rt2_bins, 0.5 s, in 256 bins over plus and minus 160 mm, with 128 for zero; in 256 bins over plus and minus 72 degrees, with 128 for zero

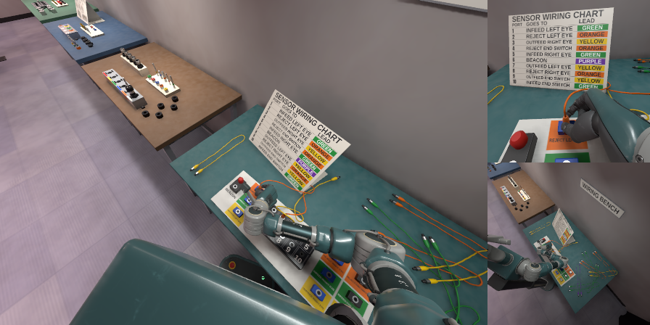R 434 54 55, 47 42 -77, 72 -69 6, 1, tips 15 37 124, 16 59 126, 7 45 62, -10 43 55, -22 42 51. Base. Head 19 56. Camera 120 21 729, 52 18 -83, 33 -94 0

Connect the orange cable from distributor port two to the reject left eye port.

0 128 128 131 128 128 128 255 127 123 131 126 133 132 128 128 128 128 128 128 128 129 127 128 128 128 128 128
